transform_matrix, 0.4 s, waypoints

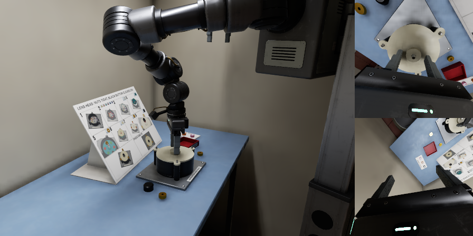R 457 -22 488, 0 0 -100, 0 100 0, 110. L 343 318 99, 0 0 -100, 87 -50 0, 58. Base. Camera -319 885 479, 72 -63 -29, -65 -76 2
right matrix: -1.000 -0.001 0.000 0.457 -0.001 1.000 0.000 -0.022 0.000 0.000 -1.000 0.488; gripper: 0.110
left matrix: 0.499 0.867 0.004 0.343 0.867 -0.499 -0.002 0.318 0.000 0.004 -1.000 0.099; gripper: 0.058
base: 0.000 0.000 0.000

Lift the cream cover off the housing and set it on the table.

right matrix: -1.000 -0.001 0.000 0.456 -0.001 1.000 0.000 -0.022 0.000 0.000 -1.000 0.488
left matrix: 0.499 0.867 0.006 0.342 0.867 -0.499 -0.002 0.318 0.001 0.007 -1.000 0.091
